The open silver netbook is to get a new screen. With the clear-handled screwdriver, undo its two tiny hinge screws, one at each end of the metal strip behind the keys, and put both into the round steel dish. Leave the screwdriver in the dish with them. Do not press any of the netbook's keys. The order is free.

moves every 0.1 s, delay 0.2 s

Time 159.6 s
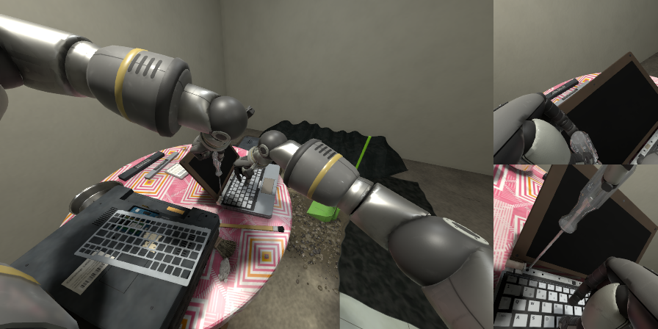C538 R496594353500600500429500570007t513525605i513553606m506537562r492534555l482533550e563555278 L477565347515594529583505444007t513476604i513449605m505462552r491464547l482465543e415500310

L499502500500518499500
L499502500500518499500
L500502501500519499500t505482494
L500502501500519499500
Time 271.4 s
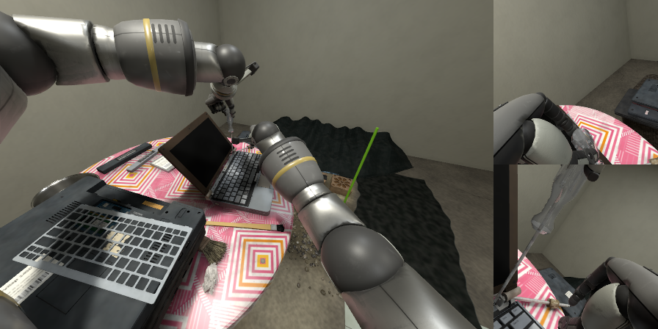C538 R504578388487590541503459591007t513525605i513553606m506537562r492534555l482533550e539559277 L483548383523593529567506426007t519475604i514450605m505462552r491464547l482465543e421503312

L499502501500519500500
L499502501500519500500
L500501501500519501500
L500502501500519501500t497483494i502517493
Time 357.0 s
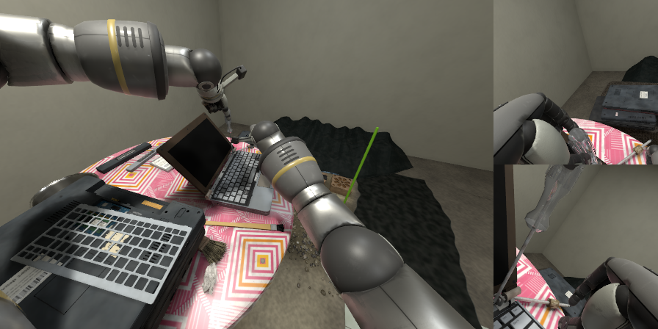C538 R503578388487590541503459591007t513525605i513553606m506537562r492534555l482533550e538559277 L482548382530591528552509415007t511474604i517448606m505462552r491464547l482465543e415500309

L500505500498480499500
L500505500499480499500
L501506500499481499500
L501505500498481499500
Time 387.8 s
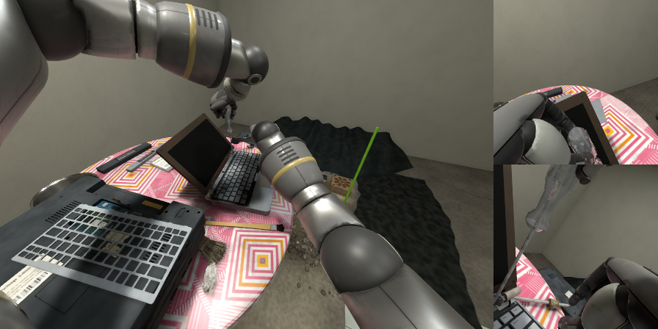C538 R503578388487590541503459591007t513525605i513553606m506537562r492534555l482533550e538559277 L483549382506591540598502482007t514476604i513449605m505462552r491464547l482465543e441495315

hold
hold
Lt504482494
hold
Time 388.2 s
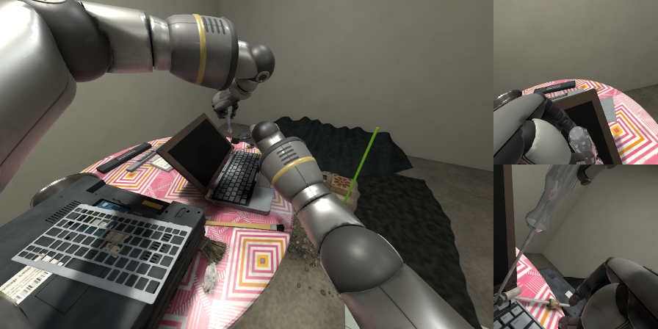C538 R503578388487590541503459591007t513525605i513553606m506537562r492534555l482533550e538559277 L483549381503591540600501491007t515476604i514449605m505462552r491464547l482465543e442499317

L499504502
L499503502499502500500
L499503502499508500500
L499502501500515501500
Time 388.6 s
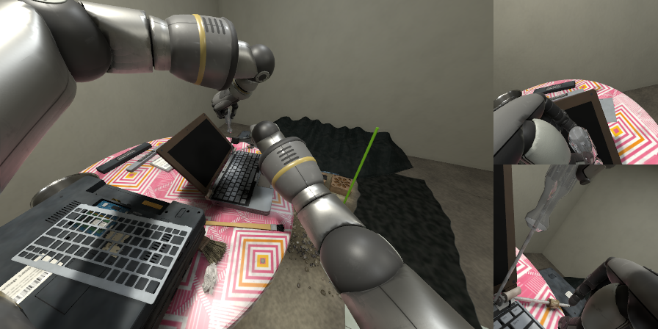C538 R503578388487590541503459591007t513525605i513553606m506537562r492534555l482533550e538559277 L483549381503592540599501489007t514475604i514449605m505462552r491464547l482465543e441499316

L499502500501518501500
L499502501501518501500
L499502501501519501500
L499502501501519501500
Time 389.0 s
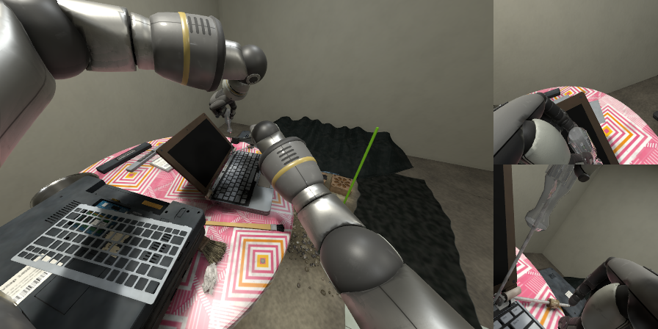C538 R503578388487590541503459591007t513525605i513553606m506537562r492534555l482533550e538559277 L482548382512591539594503465007t512475604i515449606m505462552r491464547l482465543e434497315

L498502501500518501500
L499502501500518501500
L499502501501519501500t508482494i501518493
L499502501501519501500
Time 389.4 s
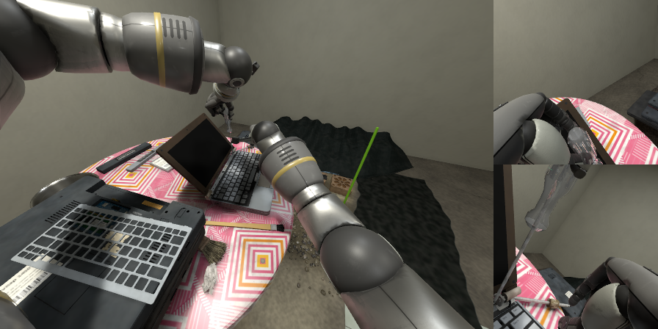C538 R503578388487590541503459591007t513525605i513553606m506537562r492534555l482533550e538559277 L482548382521591535580505440007t512475604i515449606m505462552r491464547l482465543e425497312

L499501501501518501500
L500501501501518501500t509482494i503517494
L500502501501519501500
L500501501501519501500t500482494i503516494
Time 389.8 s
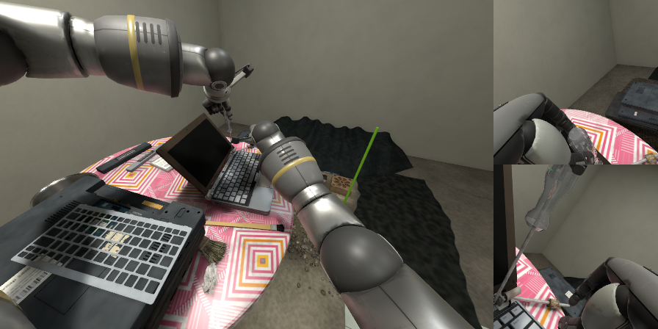C538 R503578388487590541503459591007t513525605i513553606m506537562r492534555l482533550e538559277 L482548382528591530560508420007t518475604i513449605m505462552r491464547l482465543e416499309

L500500500501518501500
L500500501501518501500t497482494
L499501501500519501500
L499501501500519501500
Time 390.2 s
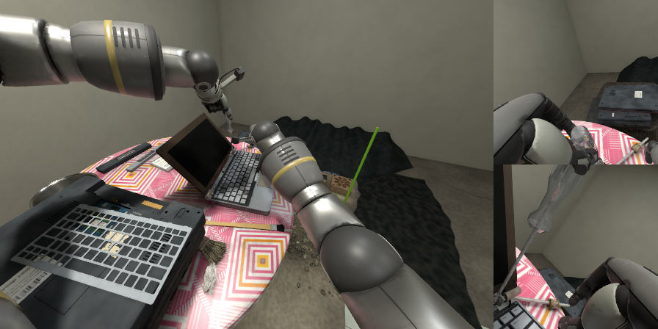C538 R503578388487590541503459591007t513525605i513553606m506537562r492534555l482533550e538559277 L482548382533591523534510407007t519475604i513450605m505462552r491464547l482465543e410501306

L500501501501518501500
L500501501501518501500t498482494
L500501501500519501500
L500501501501519501500
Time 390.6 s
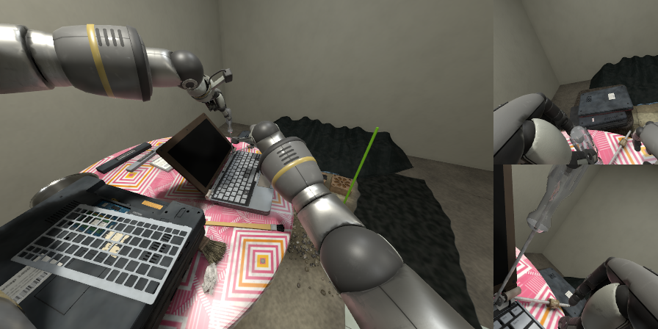C538 R503578388487590541503459591007t513525605i513553606m506537562r492534555l482533550e538559277 L482549382537592514506512401007t518475604i513450605m505462552r491464547l482465543e405504304

L500501501501519501500t498482494i503517493
L500501501501518501500
L501501501501518502500
L501501501501519502500
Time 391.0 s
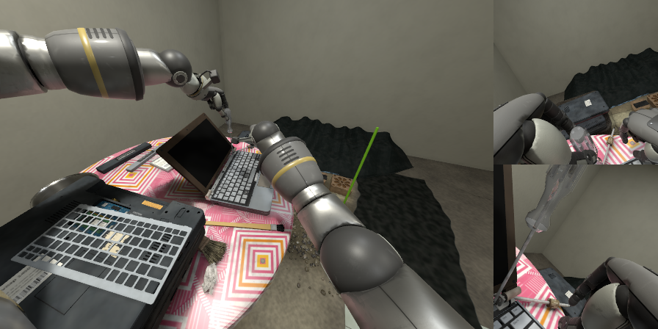C538 R503578388487590541503459591007t513525605i513553606m506537562r492534555l482533550e538559277 L482548382538592504478513403007t516476604i514449605m505462552r491464547l482465543e403506304

L500501501501519501500t498483494
L500501501501519501500
L500501501501519502500
L501501501501519502500
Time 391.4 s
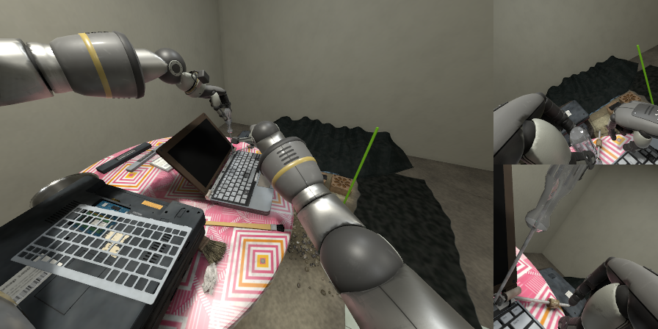C538 R503578388487590541503459591007t513525605i513553606m506537562r492534555l482533550e538559277 L483548382536593495451514414007t515476604i514449605m505462552r491464547l482465543e404509305

L501501501501519502500
L501501501501519502500
L501501501501519501500
L501501501501519501500
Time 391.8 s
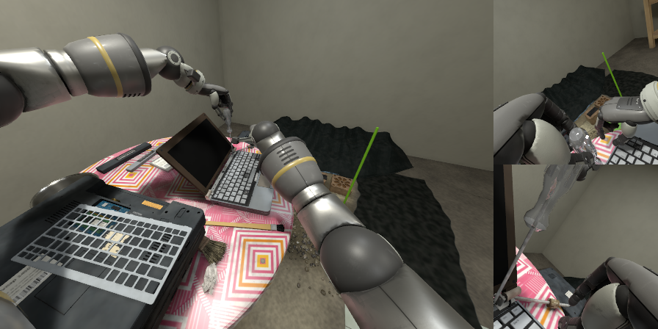C538 R503578388487590541503459591007t513525605i513553606m506537562r492534555l482533550e538559277 L483548382530594487428513432007t514476604i514449605m505462552r491464547l482465543e408513309

L501501501501518502500
L501500500501518502500
L501500500501519501500
L501501501501519501500
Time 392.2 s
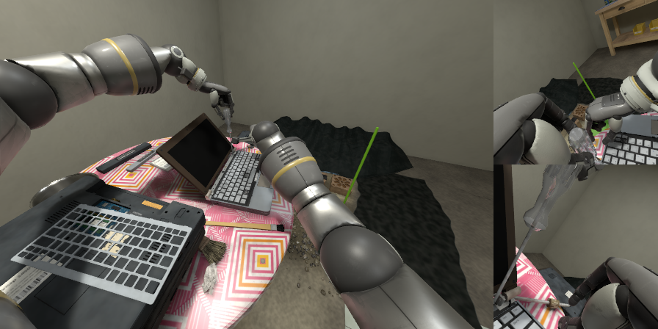C538 R503578388487590541503459591007t513525605i513553606m506537562r492534555l482533550e538559277 L483548382524595480412513455007t514476604i514449605m505462552r491464547l482465543e416515313

L502500501501518502500
L502500500501518502500
L501501500501519501500
L501501500501517501500
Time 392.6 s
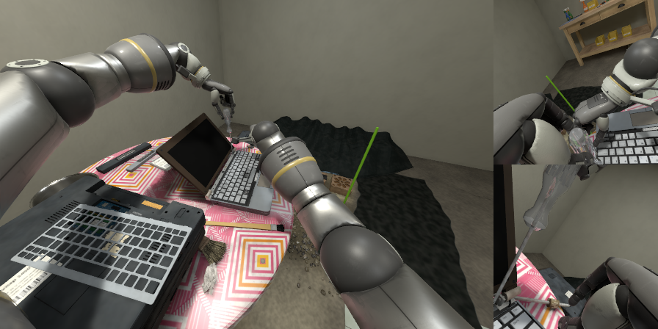C538 R503578388487590541503459591007t513525605i513553606m506537562r492534555l482533550e538559277 L483548382515596476402511482007t513476604i514449605m505462552r491464547l482465543e429516318

L501501500500510501500
L500501500500503501500
hold
hold
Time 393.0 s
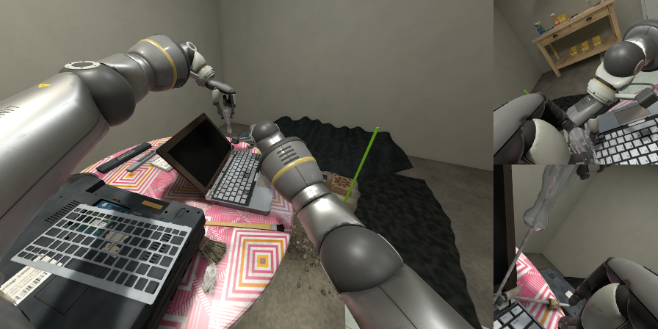C538 R503578388487590541503459591007t513525605i513553606m506537562r492534555l482533550e538559277 L483548382511596474401510498007t514476604i514449605m505462552r491464547l482465543e441517321

hold
L501502500
L501503500500498500500
L500503500500491499500
L498503501500484499500
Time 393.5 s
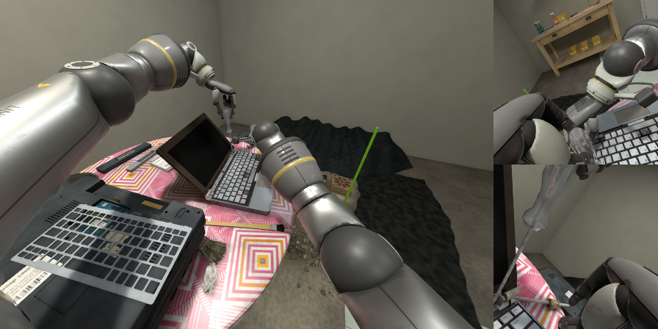C538 R503578388487590541503459591007t513525605i513553606m506537562r492534555l482533550e538559277 L483548382510596474401510498007t514476604i514449605m505462552r491464547l482465543e439517320

L497503501499482499500
L499503500499481498500
L499504500499481498500t502482494
L498504500499481499500
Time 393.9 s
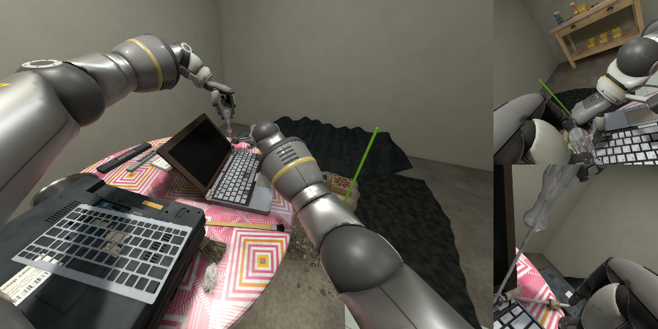C538 R503578388487590541503459591007t513525605i513553606m506537562r492534555l482533550e538559277 L483548382517596477404511476007t513476604i514449605m505462552r491464547l482465543e424516317

L500504500499481499500
L499504500499481498500
L498504500499480498500
L499504500499480498500
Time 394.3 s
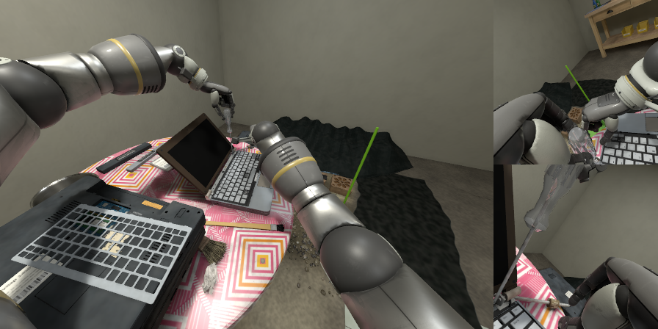C538 R503578388487590541503459591007t513525605i513553606m506537562r492534555l482533550e538559277 L483549382525595482415513449007t513475604i514449605m505462552r491464547l482465543e413514312

L499504499499481498500
L499504500498481499500t505483494
L499504500498481499500
L500505499499481499500
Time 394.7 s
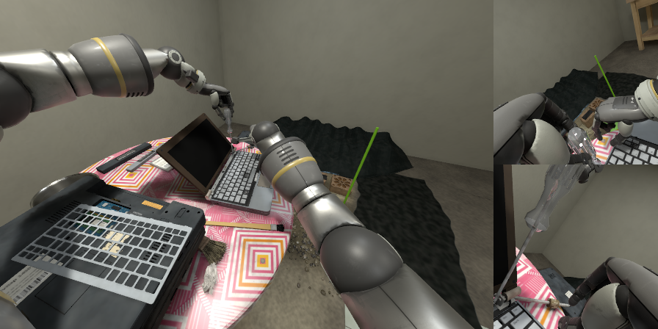C538 R503578388487590541503459591007t513525605i513553606m506537562r492534555l482533550e538559277 L483549382532594489433514427007t511475604i514449605m505462552r491464547l482465543e407511308

L499505499499481498500t507483495
L499505500499481498500
L499505500499480499500
L500505499499480499500
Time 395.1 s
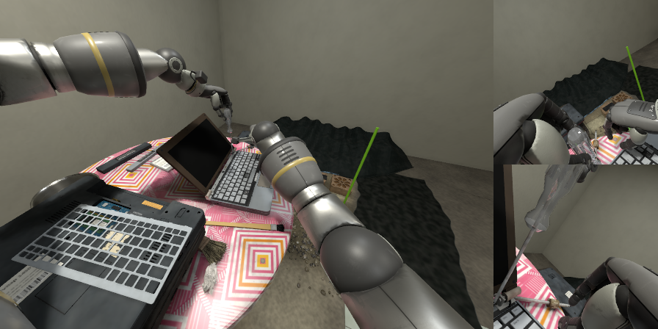C538 R503578388487590541503459591007t513525605i513553606m506537562r492534555l482533550e538559277 L483549382536593497457514411007t511475604i515449606m505462552r491464547l482465543e404506305

L500505499498481499500
L499505499498481499500
L500505500499480499500
L500505500499480498500t508482494
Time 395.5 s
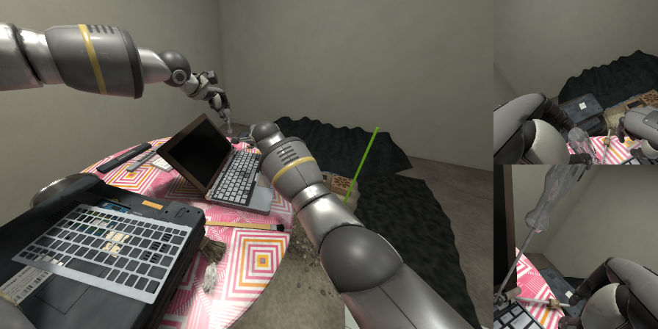C538 R503578388487590541503459591007t513525605i513553606m506537562r492534555l482533550e538559277 L483549382538592506484513402007t511475604i515449605m505462552r491464547l482465543e405501303

L500505500499480498500
L499505499499481499500
L500505499498481499500
L500505500498480499500
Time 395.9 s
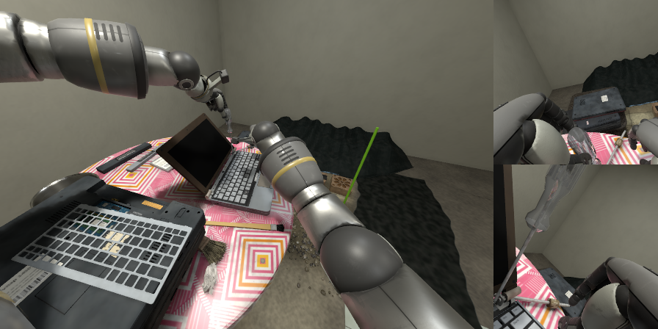C538 R503578388487590541503459591007t513525605i513553606m506537562r492534555l482533550e538559277 L483549382537592516513512402007t512475604i515449606m505462552r491464547l482465543e408498304

L500505500499480499500
L500505499499480499500t509482494
L500505499498480499500
L501505500498480499500
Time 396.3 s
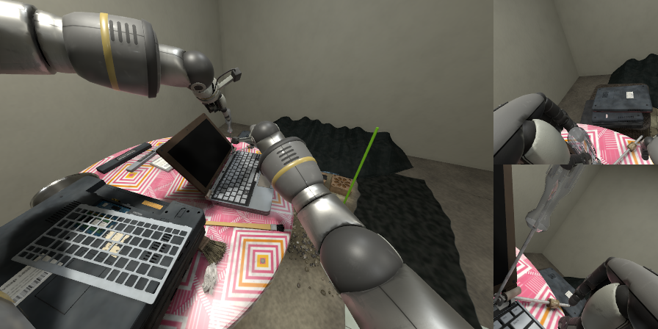C538 R503578388487590541503459591007t513525605i513553606m506537562r492534555l482533550e538559277 L482549382533591525540510409007t512475604i515449606m505462552r491464547l482465543e414495306

L501505500499480499500
L500505500499480499500
L500505499498481499500
L500505499498481499500
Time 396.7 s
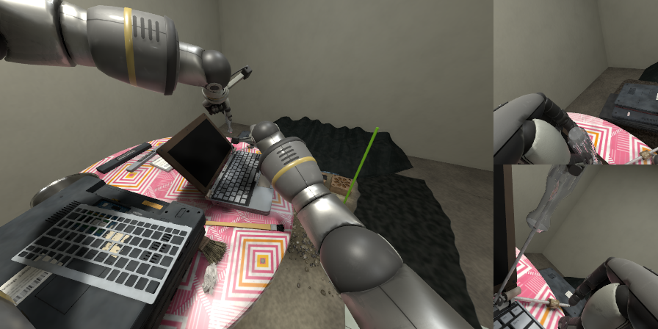C538 R503578388487590541503459591007t513525605i513553606m506537562r492534555l482533550e538559277 L483549382527591532565508424007t513475604i515449606m505462552r491464547l482465543e422492309

L501505500499480499500t509482494
L501505500499480498500
L501505500498480498500
L501504500498480499500
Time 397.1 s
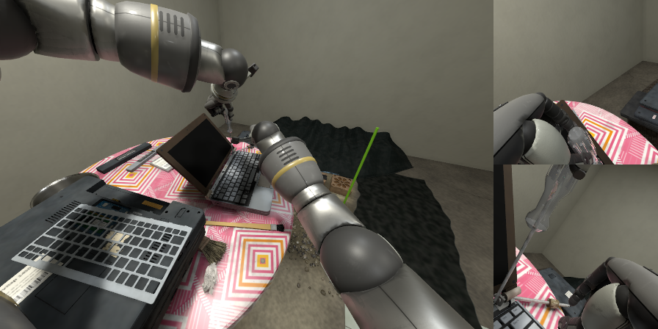C538 R503578388487590541503459591007t513525605i513553606m506537562r492534555l482533550e538559277 L483549382519591537583505445007t513475604i515449606m505462552r491464547l482465543e430491311

L501504500498481499500
L501505500498481499500
L501505500499480499500
L501506500499482499500
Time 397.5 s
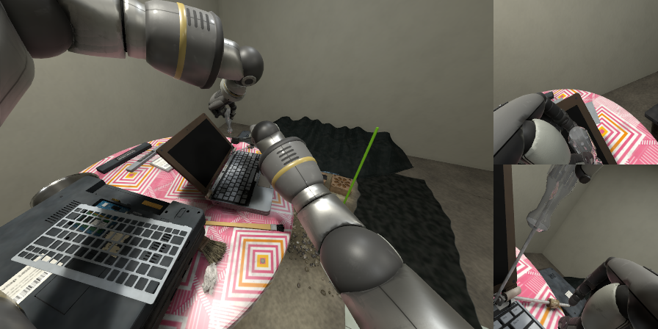C538 R503578388487590541503459591007t513525605i513553606m506537562r492534555l482533550e538559277 L483549382510591540596502471007t514475604i515449606m505462552r491464547l482465543e439492314

L499506500499489499500
hold
L500505501499499500500
hold
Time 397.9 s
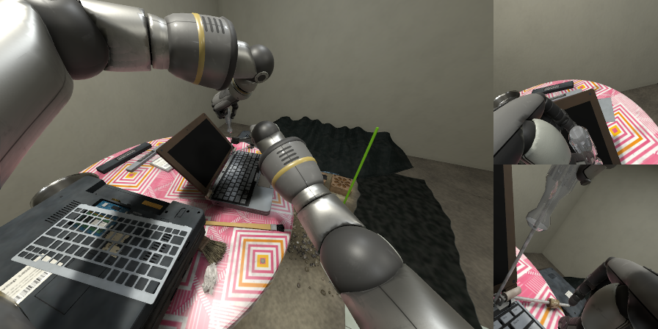C538 R503578388487590541503459591007t513525605i513553606m506537562r492534555l482533550e538559277 L483549381503591541600501490007t515476604i515449605m505462552r491464547l482465543e442498316

L500505501
L500505501
L502503504497499501500
L503503505496501502500
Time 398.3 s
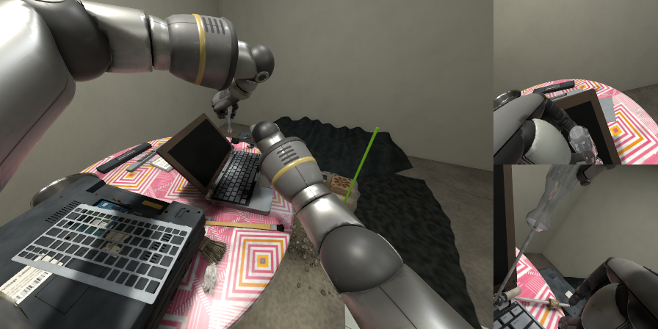C538 R503578388487590541503459591007t513525605i513553606m506537562r492534555l482533550e538559277 L483549382503591540600501490007t515476604i515449605m505462552r491464547l482465543e442499317

L501503504498508502500
L499502501499515501500t505482494
L498502501500518501500
L499502501500519501500
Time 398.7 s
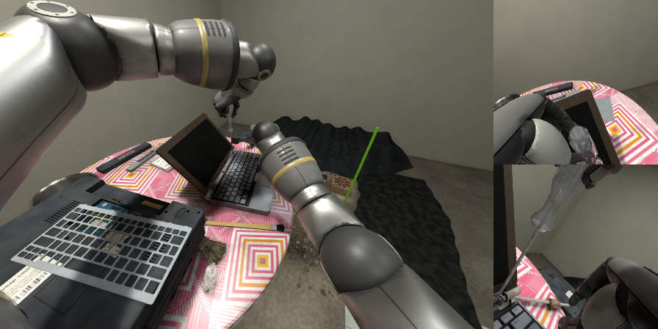C538 R503578388487590541503459591007t513525605i513553606m506537562r492534555l482533550e538559277 L483549383504593537598503482008t515476604i515449605m505462552r491464547l482465543e439501317

L499502501500519500500
L499502501500519500500
L499502501500519501500
L499502500501518501500
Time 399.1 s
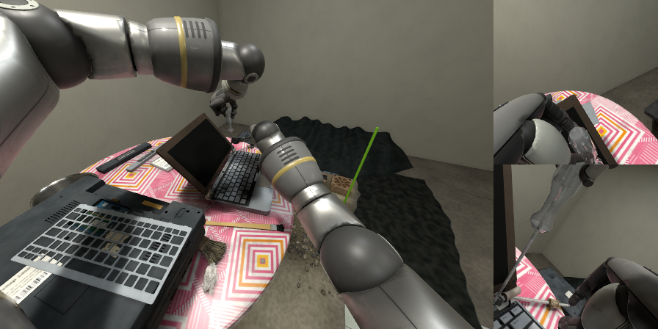C538 R503578388487590541503459591007t513525605i513553606m506537562r492534555l482533550e538559277 L483548383514593535589504454007t514476604i515449605m505462552r491464547l482465543e430501315

L498502501501518500500
L499501501500519500500
L499501501500519501500
L499501501500517501500
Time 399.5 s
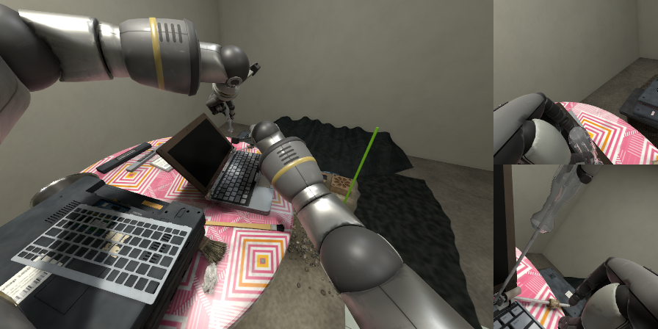C538 R503578388487590541503459591007t513525605i513553606m506537562r492534555l482533550e538559277 L483548383522592531572506431007t514476604i515449605m505462552r491464547l482465543e421501312

L500501500500510500500t501482494i502516494
hold
Lt499482494
hold
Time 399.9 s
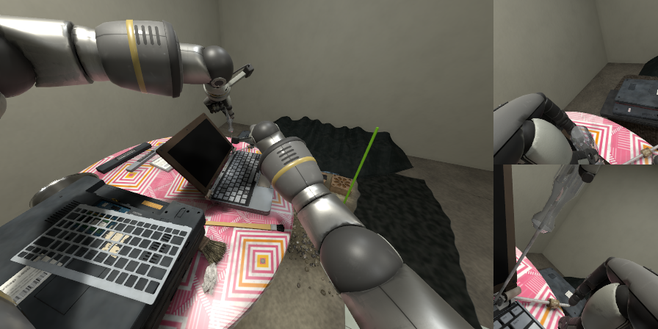C538 R503578388487590541503459591007t513525605i513553606m506537562r492534555l482533550e538559277 L483549383527593526557507418007t520476604i514450605m505462552r491464547l482465543e417502311

hold
L500501501t498482495
L501501502499502501500
L501501502499509501500
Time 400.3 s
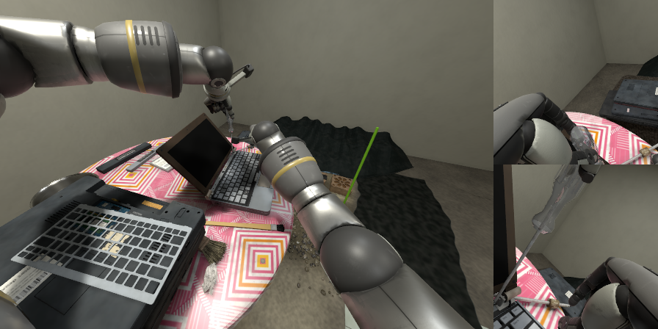C538 R503578388487590541503459591007t513525605i513553606m506537562r492534555l482533550e538559277 L483549383527593526557507418007t519476604i514450605m505462552r491464547l482465543e417502311

L500501501500515500500
L499501501501518500500
L500501501500519501500t498482494
L500501501500519501500
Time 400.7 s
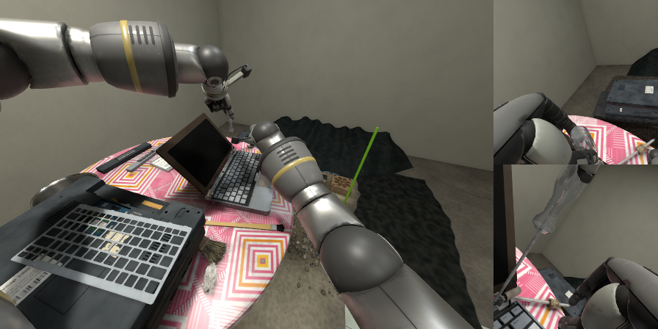C538 R503578388487590541503459591007t513525605i513553606m506537562r492534555l482533550e538559277 L483548384530593522544507410007t518476605i514449605m505462552r491464547l482465543e413504309

L499501501500518500500
L499501501500518500500
L500501501501519501500
L500501501501519501500t498483494i502517493
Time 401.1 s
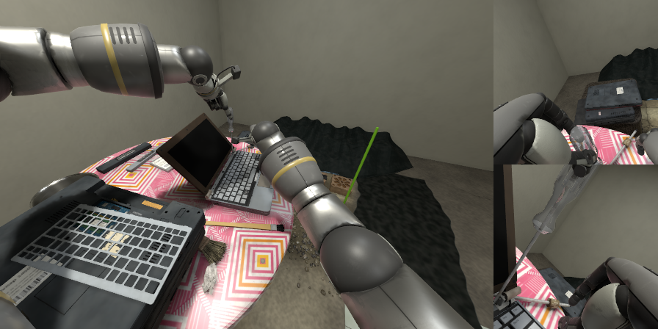C538 R503578388487590541503459591007t513525605i513553606m506537562r492534555l482533550e538559277 L483548384534593513516508402007t517475605i514449605m505462552r491464547l482465543e408506307

L500501501500518500500
L500501501500519500500
L500501502500519501500
L500501502501518501500
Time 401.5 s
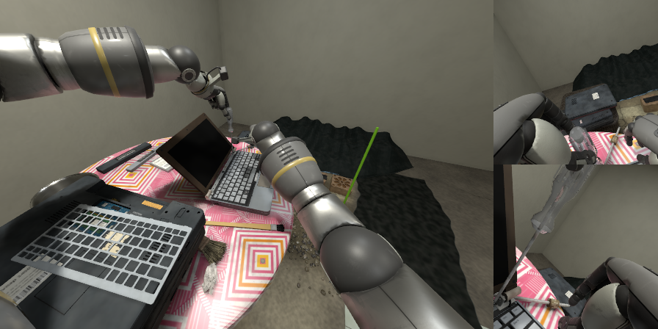C538 R503578388487590541503459591007t513525605i513553606m506537562r492534555l482533550e538559277 L484548384535593504488509401007t516476605i513449605m505462552r491464547l482465543e406508306

L501501501501517500500
L500501500500510500500
Lt498482494
L500501500
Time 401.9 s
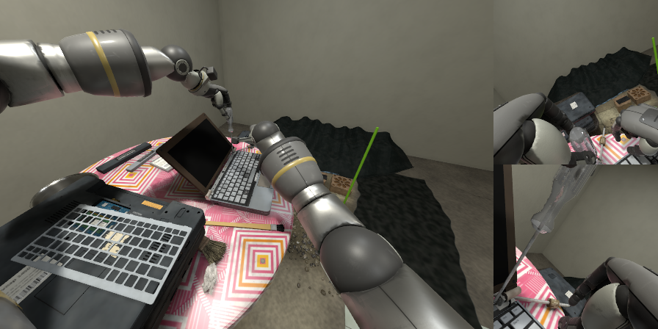C538 R503578388487590541503459591007t513525605i513553606m506537562r492534555l482533550e538559277 L484548384535594495463509408007t516476605i513450605m505462552r491464547l482465543e406510307

hold
hold
L500501500500500501500
L501501501500502501500
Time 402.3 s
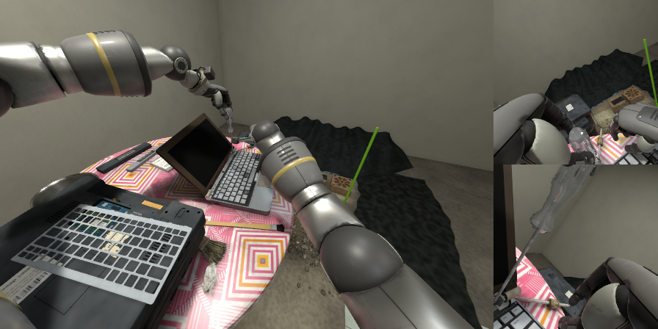C538 R503578388487590541503459591007t513525605i513553606m506537562r492534555l482533550e538559277 L484548384535594495462509408007t514476605i513449605m505462552r491464547l482465543e406510307

L501501501500509501500
L500501501500515501500
L500501501501518501500
L501501501501518500500
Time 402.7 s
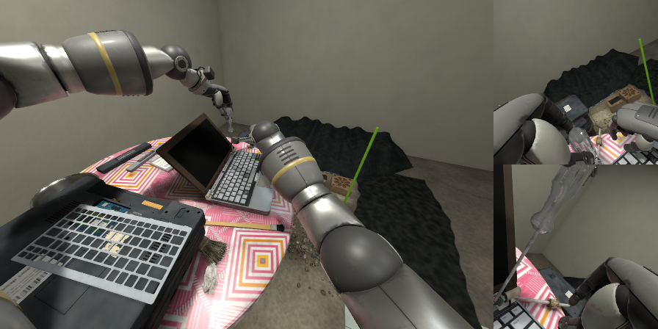C538 R503578388487590541503459591007t513525605i513553606m506537562r492534555l482533550e538559277 L484548384533594492454509412007t514475605i513449605m505462552r491464547l482465543e407511308

L502501501500518500500
L501501501500519501500
L501500501500519501500
L501500501500518501500
